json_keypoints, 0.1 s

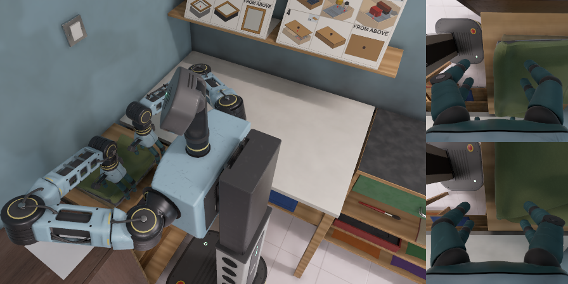R 356 -102 100, -1 0 -100, 100 1 -1, 87, tips 18 -52 131, 19 52 131, -19 51 131, -19 -51 131. L 360 78 100, 0 0 -100, 100 1 0, 88, tips 19 52 132, 19 -52 132, -19 -52 132, -19 52 131. Base. Camera -263 458 1072, 33 -57 -75, -87 -49 -2
{"right": {"points": [357.1, -101.8, 220.5, 302.6, -102.3, 100.9, 409.8, -101.1, 100.1], "thumb": [18.2, -51.8, 131.3], "index": [18.6, 51.6, 131.2], "middle": [-18.6, 51.4, 131.4], "ring": [-18.6, -51.4, 131.4]}, "left": {"points": [359.8, 77.5, 220.1, 413.6, 78.0, 100.0, 305.4, 77.4, 100.2], "thumb": [18.6, 52.5, 131.5], "index": [18.6, -51.9, 131.7], "middle": [-18.6, -52.0, 131.7], "ring": [-18.6, 52.0, 131.3]}, "base": [0.0, 0.0, 0.000]}

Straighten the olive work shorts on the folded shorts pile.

{"right": {"points": [360.7, -101.3, 241.0, 301.3, -102.3, 121.3, 418.8, -101.1, 120.7], "thumb": [18.2, -57.8, 131.3], "index": [18.6, 57.6, 131.2], "middle": [-18.6, 57.4, 131.4], "ring": [-18.6, -57.4, 131.4]}, "left": {"points": [363.3, 77.6, 240.7, 422.2, 78.1, 120.7, 304.6, 77.4, 120.6], "thumb": [18.6, 57.5, 131.5], "index": [18.6, -57.9, 131.7], "middle": [-18.6, -58.0, 131.7], "ring": [-18.6, 58.0, 131.3]}, "base": [0.1, 0.1, 0.001]}
